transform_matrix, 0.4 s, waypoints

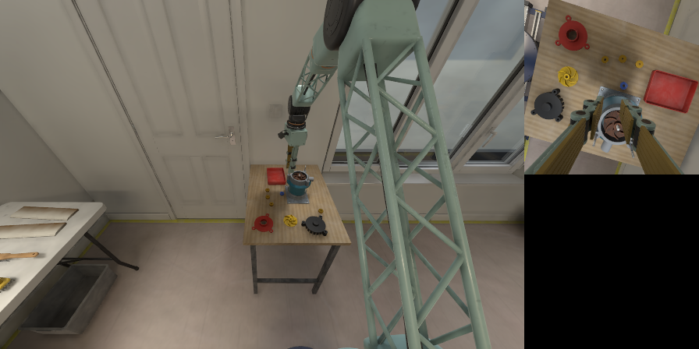R 876 52 257, 0 1 -100, 99 16 0, 34. Base. Camera 67 210 830, 79 0 -61, 0 -100 0
matrix: -0.156 0.988 -0.004 0.876 0.988 0.156 0.011 0.052 0.012 -0.002 -1.000 0.257; gripper: 0.034
base: 0.000 0.000 0.000

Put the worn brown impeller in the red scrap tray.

matrix: -0.155 0.988 0.001 0.916 0.988 0.155 0.003 -0.018 0.003 0.001 -1.000 0.227
